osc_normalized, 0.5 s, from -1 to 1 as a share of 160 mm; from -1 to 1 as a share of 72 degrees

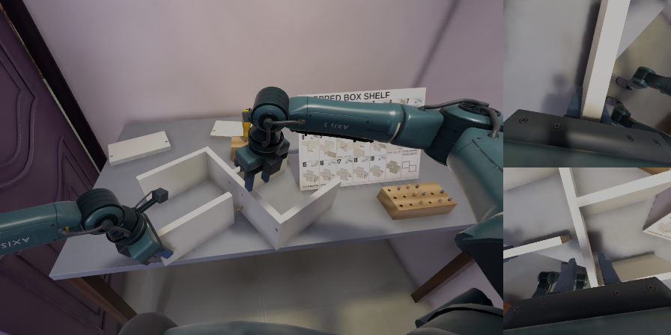R 472 -192 171, 16 4 -99, 26 -97 1, 40. L 450 54 54, 9 -29 -95, -96 -28 0, 18. Base. Head -22 42. Camera 107 -31 575, 69 -28 -67, -37 -93 0

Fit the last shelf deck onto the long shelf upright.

[0.020, 0.028, -0.381, 0.006, -0.003, 0.014, 0.28, 0.029, -0.076, -0.001, 0.000, 0.000, 0.000, 1.00, 0.000, 0.000, 0.000, 0.000, 0.000]
